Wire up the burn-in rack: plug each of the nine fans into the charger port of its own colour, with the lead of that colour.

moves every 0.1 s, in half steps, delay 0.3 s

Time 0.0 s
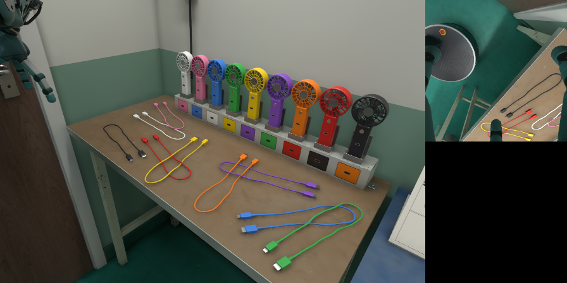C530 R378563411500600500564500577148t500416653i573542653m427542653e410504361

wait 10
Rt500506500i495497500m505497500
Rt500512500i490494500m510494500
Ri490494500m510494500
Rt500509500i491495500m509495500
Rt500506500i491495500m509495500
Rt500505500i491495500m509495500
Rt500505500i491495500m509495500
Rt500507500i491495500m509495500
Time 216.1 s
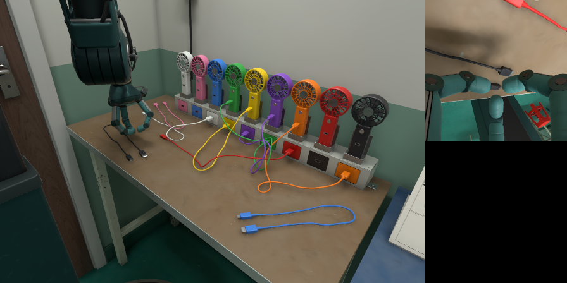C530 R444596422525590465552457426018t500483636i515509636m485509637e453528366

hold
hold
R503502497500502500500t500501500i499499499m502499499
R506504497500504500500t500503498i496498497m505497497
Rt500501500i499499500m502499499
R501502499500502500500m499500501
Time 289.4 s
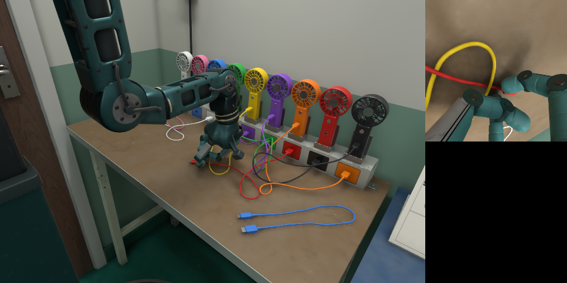C530 R496610401456590504411456510024t500530606i514508636m486508636e459544354

hold
hold
hold
Rt500500501i492495502m508495502
Rt500500502i487492490m513492490
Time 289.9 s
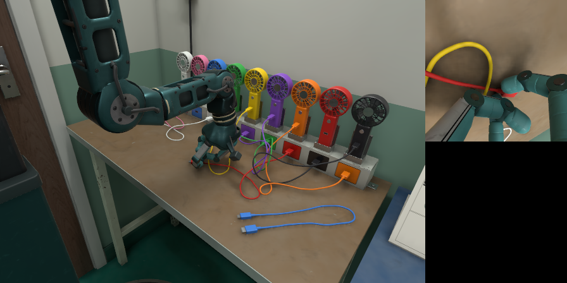C530 R495610401456590505411456510024t500530605i514508636m486508636e458544354

Ri487492488m513492488
Ri490495489m510495489
Ri491495493m509496493
Rt500500498
R500500500
hold
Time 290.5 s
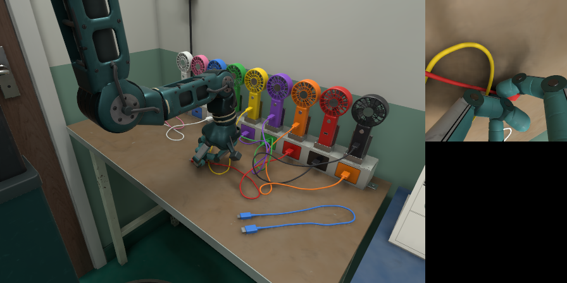C530 R495610401456590505411456510015t500530607i508505633m492505633e458544354

hold
R500496500
R500482500e500484500
R500464500e500466500
R500452500e500454500
R500448500e500454500
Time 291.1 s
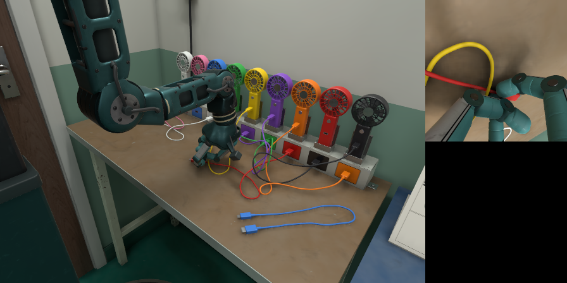C530 R495610401456590505411456510015t500530605i508505634m492505634e458544354

R500450500e499456499
R500460500e500458500
R500476500e500464500
hold
hold
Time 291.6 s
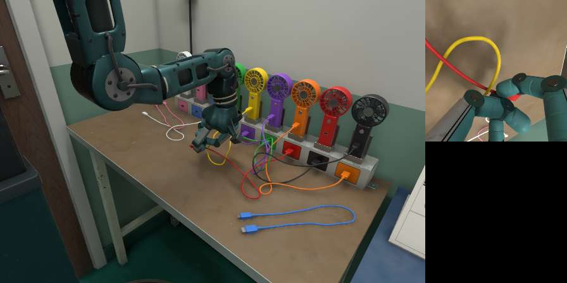C530 R495597401457590505411456510015t500529605i508505634m492505634e458534354

hold
hold
hold
R503498494500506500500
R506496489500512500500
R512494481500522500500
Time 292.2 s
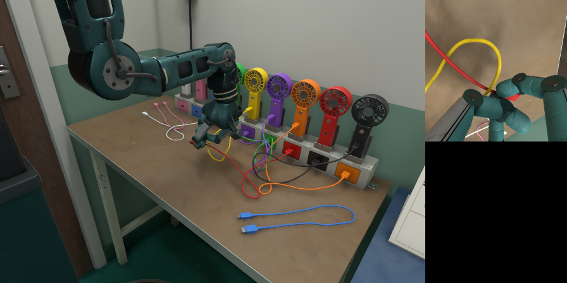C530 R495595401456590505411456510015t500530605i508505634m492505634e458529354

R518494472501532499500
R524492464500542497500
R527490458499550499500
R532488458499552499500
R534488460499554499500
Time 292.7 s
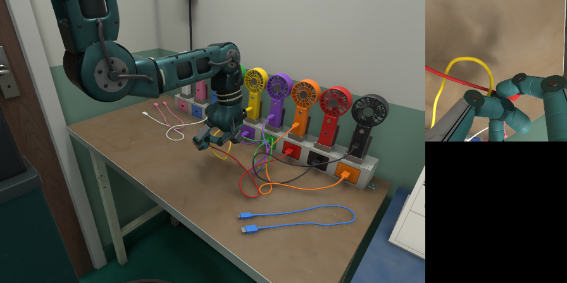C530 R498594397459590513414457527015t500530605i508505634m492505634e456529352

R539488466499554499500
R546488473497554497500
R550488477497552497500
R550488480499552499500
R551488482497554500500
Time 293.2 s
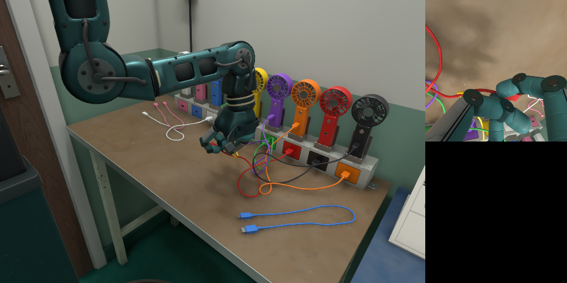C530 R507591387471591530436458564015t500530605i508505634m492505634e454529351

R551488482497554500500
R551490482497554500500
R550490480497554500500
R551488482496554498500
R553488483499552499500
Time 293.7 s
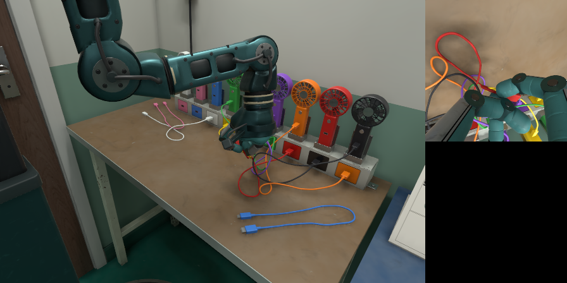C530 R521588383489591539473460587015t500530605i508505634m492505634e460529353

R557488487499554499500
R561488492497554500500
R567488498497554500500
R572488503499554501500
R578490509499554501500
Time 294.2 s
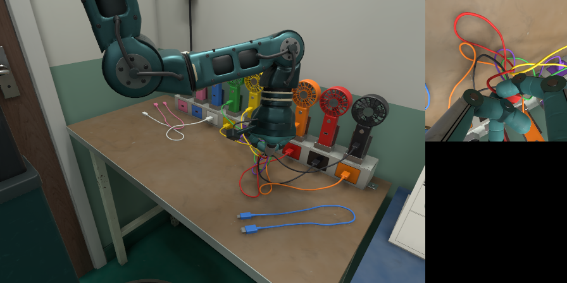C530 R536585378509592538517461591015t500530605i508505634m492505634e469528355

R580494515496550501500
R572502523496538501500
R557508528499524501500
R539512526499512501500
R526510522
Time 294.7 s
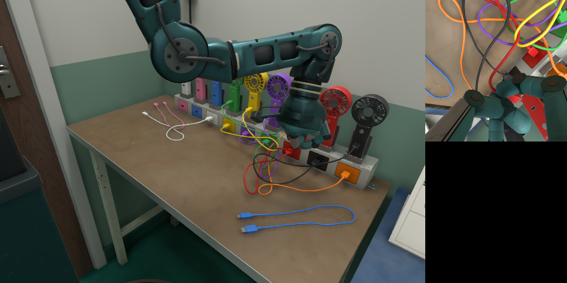C530 R556583380523593528557464574015t500530605i508505634m492505634e486523360

R517506515500502500500
R511502509500502500500
hold
R501500501
hold
